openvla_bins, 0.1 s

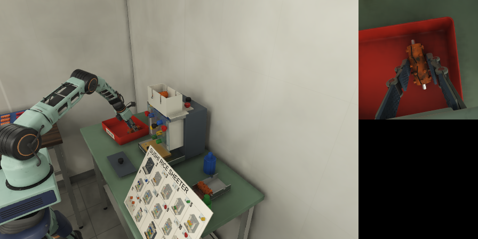R -307 58 1560, 27 66 70, 74 33 -59, 38. Base. Camera 841, 0 -88 -48

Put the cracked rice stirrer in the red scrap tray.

128 130 129 128 128 128 53 128 128 128
